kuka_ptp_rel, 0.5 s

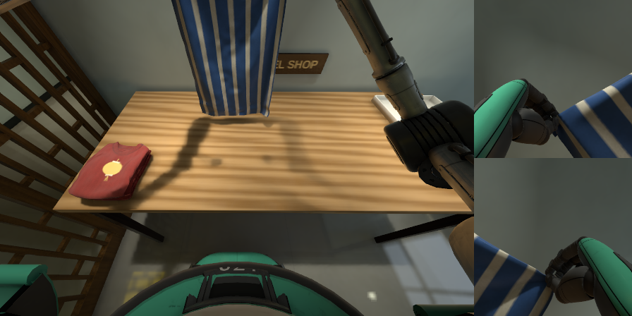R joints 76 25 -43 89 5 -58 46, 715 -113 1286, 81 2 -59, 59 1 81, 0, tips 17 48 120, 20 59 126, 3 55 124, -12 52 122, -27 54 110. L joints 106 49 -85 90 25 -33 68, 714 172 1288, 80 -16 -58, -57 11 -81, 0, tips 13 -48 121, 17 -59 126, 3 -53 124, -13 -49 122, -27 -51 109. Torso joints 278. Base. Head 0 48. Camera 117 1 1324, 60 0 -80, 0 -100 0

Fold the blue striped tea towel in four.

R: PTP_REL {A1 0.06, A2 -0.12, A3 -0.07, A4 -0.05, A5 -0.08, A6 -0.06, A7 0.01}
L: PTP_REL {A1 -0.02, A2 0.12, A3 0.00, A4 0.02, A5 0.03, A6 0.10, A7 0.00}
